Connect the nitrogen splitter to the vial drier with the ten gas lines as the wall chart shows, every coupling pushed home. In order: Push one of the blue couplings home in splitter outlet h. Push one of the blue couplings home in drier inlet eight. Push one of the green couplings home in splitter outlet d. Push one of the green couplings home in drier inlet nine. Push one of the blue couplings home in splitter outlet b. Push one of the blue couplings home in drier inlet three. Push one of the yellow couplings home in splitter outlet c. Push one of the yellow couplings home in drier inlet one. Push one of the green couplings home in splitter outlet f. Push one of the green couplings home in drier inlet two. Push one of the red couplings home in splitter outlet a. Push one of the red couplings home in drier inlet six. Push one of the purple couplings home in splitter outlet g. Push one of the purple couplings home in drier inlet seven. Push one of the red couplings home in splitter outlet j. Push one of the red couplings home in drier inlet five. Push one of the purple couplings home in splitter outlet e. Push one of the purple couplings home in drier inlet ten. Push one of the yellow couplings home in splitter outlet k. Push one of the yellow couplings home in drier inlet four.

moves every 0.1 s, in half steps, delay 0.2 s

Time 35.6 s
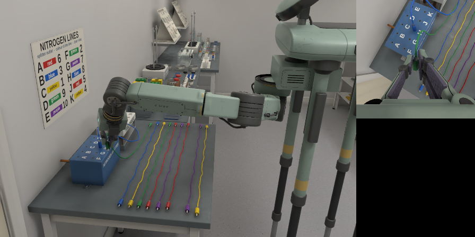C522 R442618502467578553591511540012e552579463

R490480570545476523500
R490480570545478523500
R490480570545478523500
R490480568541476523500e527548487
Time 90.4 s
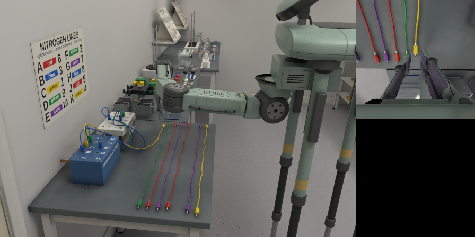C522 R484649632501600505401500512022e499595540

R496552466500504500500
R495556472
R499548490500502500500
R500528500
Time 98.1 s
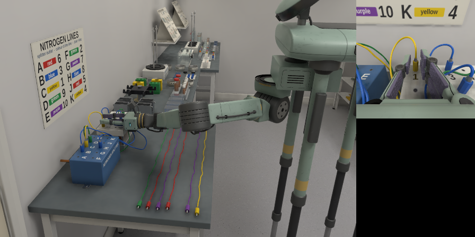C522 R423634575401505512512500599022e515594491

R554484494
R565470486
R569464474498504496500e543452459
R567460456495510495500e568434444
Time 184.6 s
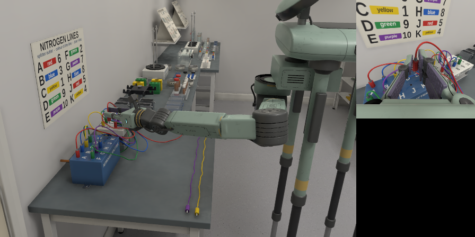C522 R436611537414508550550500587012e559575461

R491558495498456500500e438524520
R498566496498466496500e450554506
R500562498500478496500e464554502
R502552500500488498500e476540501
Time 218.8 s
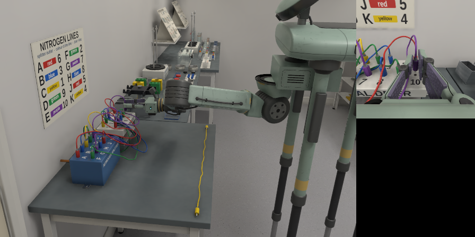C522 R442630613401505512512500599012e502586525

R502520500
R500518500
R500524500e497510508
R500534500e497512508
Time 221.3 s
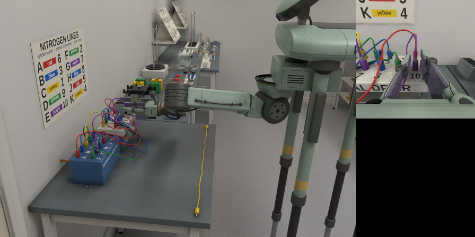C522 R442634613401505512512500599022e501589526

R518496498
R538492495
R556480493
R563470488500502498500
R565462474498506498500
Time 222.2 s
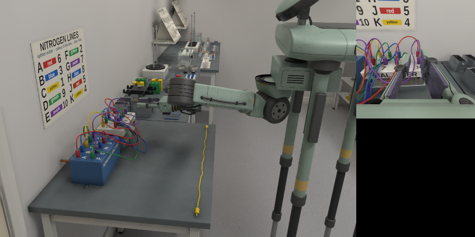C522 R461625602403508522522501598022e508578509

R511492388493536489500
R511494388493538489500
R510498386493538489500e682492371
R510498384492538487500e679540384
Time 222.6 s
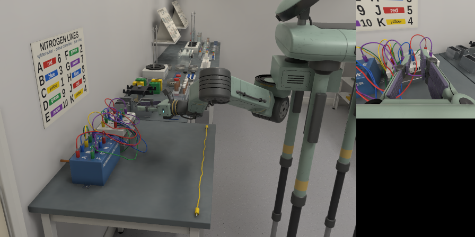C522 R464622580412517545546503589022e538564478

R510496382492538487500
R511494374493540489500
R513496370491540489500
R518500369486540486500
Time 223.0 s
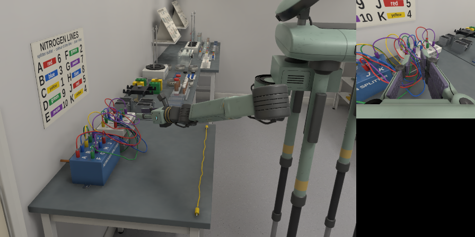C522 R466621556429527566568502573022e572576457

R530504378480536484500
R543508386472532485500
R556514393464528486500
R566520393458526485500
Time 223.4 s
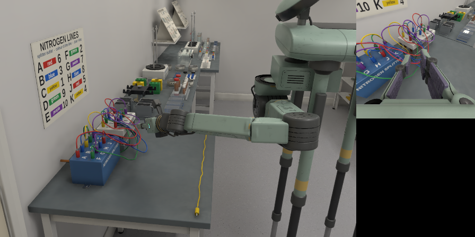C522 R472622529452543576585504552022e587587453

R574522392454524485500
R572522395452524486500e529434521
R570522397454524485500e522450517
R570520399454524485500e521484508
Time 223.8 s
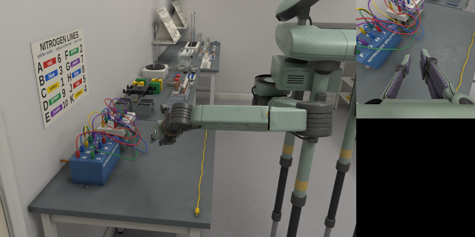C522 R487626507469570565594509534022e595576456

R572522395452524486500e523498503
R572522395452524486500e521498504
R572520393452524484500e523496505
R570524397452524486500e523502503
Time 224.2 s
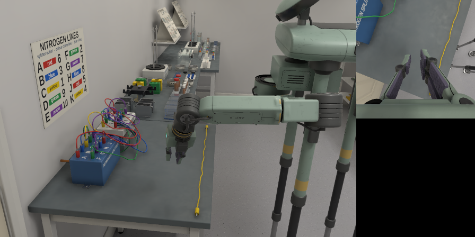C522 R502630485486590541599508515022e601574457

R560532410454524487500e523496505
R546544428459522491500
R529554454465518494500
R517562474471514497500
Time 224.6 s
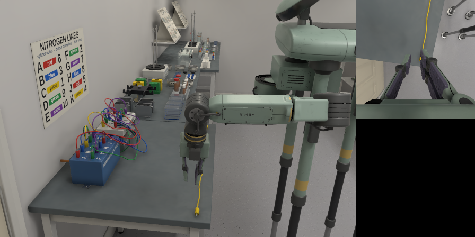C522 R515637466498599512600502496022e606574458

R507558489480510498500
R500544498486508500500
R498520500
hold
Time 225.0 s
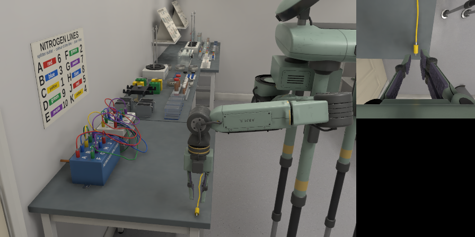C522 R517649462500600496599500488022e606575458

hold
hold
R504528520500504500500
R508556535500506500500
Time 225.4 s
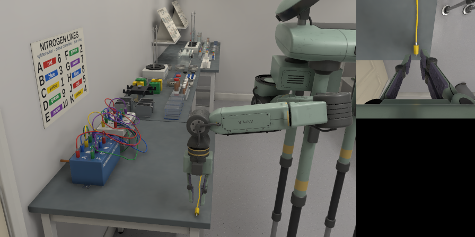C522 R517649462500600495599500487022e606575458

R505558528
R501546510
R500528502
R500516500
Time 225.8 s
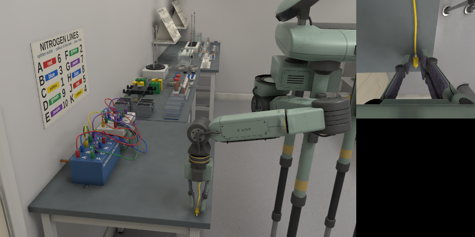C522 R518660467500600495599500485022e605579456

hold
hold
R500506500500502502478
hold
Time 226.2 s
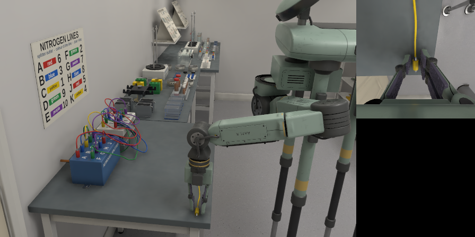C522 R518662467500600495599499485022e605580456

hold
hold
hold
hold
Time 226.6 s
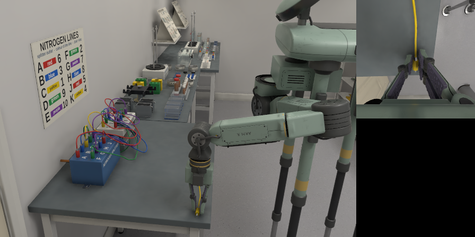C522 R519662467500600495599500484013e606580456

hold
hold
hold
hold
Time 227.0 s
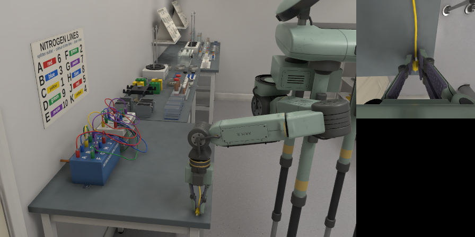C522 R519662467500600495599500484012e606580456

hold
hold
R494486501502496502500
R494464503506492501500
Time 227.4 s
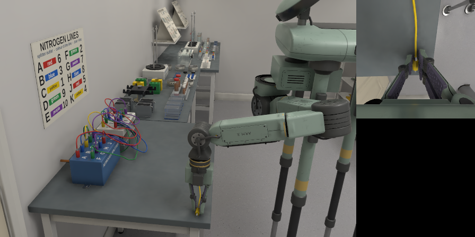C522 R519662467500600495599500484012e606580456

R494440503512484499500
R491426505518476500500
R478420515527470503500
R465420530533468506500
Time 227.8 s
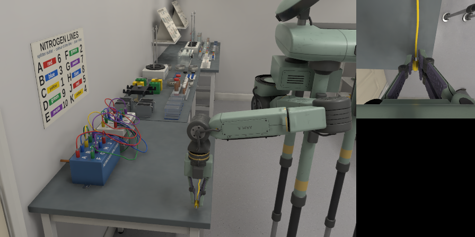C522 R517651468499600503600501495012e606577457

R450432552537470510500
R436448568540472513500
R421456584543474519500
R414458593545476523500e474540485
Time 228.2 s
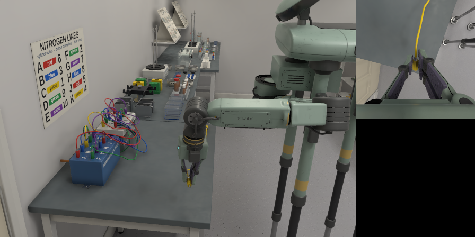C522 R507636478490596527598505518012e603578456

R413458597545476525500e474542487
R415458595545476523500e474546487
R415460597545476523500
R416460593543476523500
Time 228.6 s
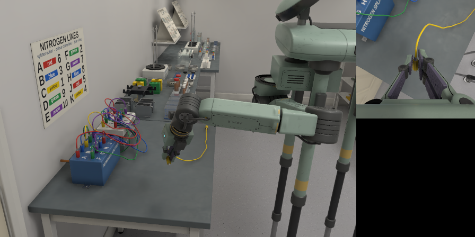C522 R489627498469579552592510538012e597586453

R416460591543476523500
R413458595545474525500
R416460593543474525500
R418460590541474525500
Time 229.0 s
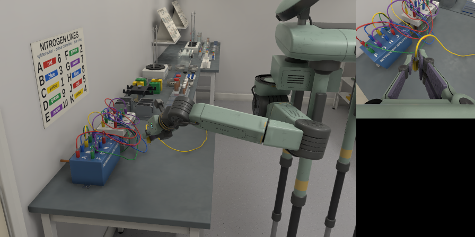C522 R471618518448554566582508557012e589596452

R416464585539474524500e442500503
R411472579535470524500e431450510
R415484567529468525500
R422494556523466523500e407360545
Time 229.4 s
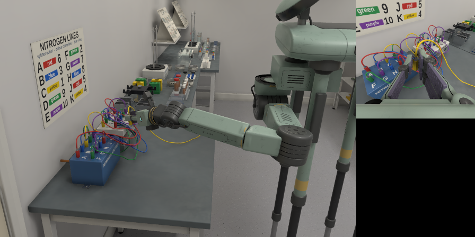C522 R453611536429525566568502573012e576595453

R430506541515462520500e397366563
R435520526510454517500e389410568
R451534512505450511500e402468554
R468550506500450504500e410512541
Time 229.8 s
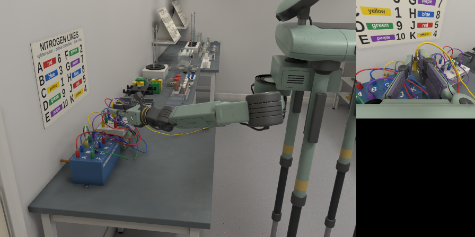C522 R438611546411506546546499589012e556572464

R486562502498456498500e428546523
R496566498498466496500e441556515
R502560498498478498500
R502548500
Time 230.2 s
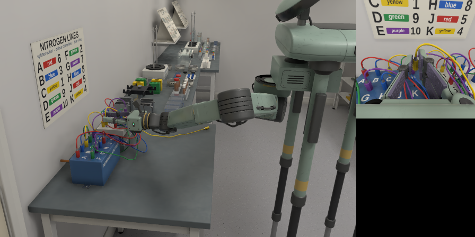C522 R433623546402505517517499599012e540579470

R500532500
R500514500500500498500
hold
hold
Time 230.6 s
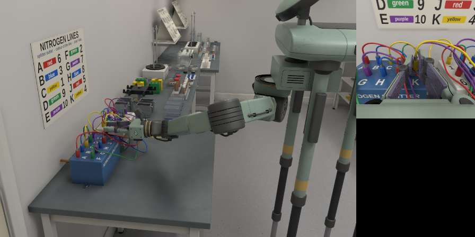C522 R433630546401505512512500599012e537585470

hold
R500506502
R502512502
R500518500
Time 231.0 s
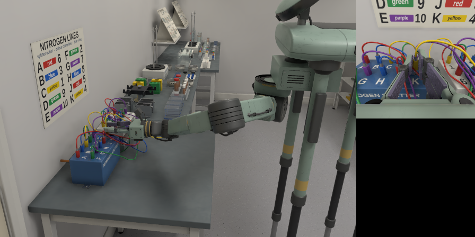C522 R434630546401506513513500599012e537585470

R500520500
R500524500
R500534500
R500544500
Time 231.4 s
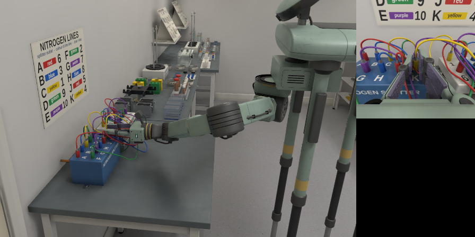C522 R434633546401504512512500599012e536588470

R498554500
R498550500
R498544500
R498526500
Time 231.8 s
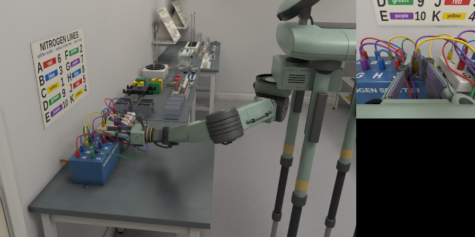C522 R434634546401500512512500599012e535593470

R498508500
R498502502499500490500
R500498502
hold
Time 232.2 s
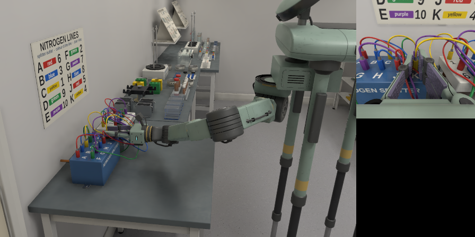C522 R434634546401504512512500599012e536590470

R500496500
hold
hold
R500500500
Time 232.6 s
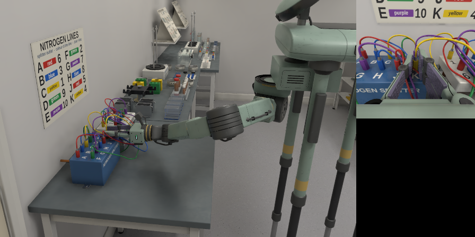C522 R434634546401505513513500599012e536589470

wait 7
R500500500500500500510
hold
hold
hold
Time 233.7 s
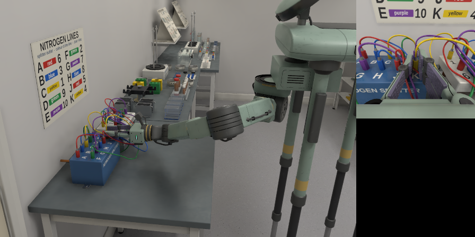C522 R434634546401505513513500599016e536589470

hold
hold
R516500500
R534494498
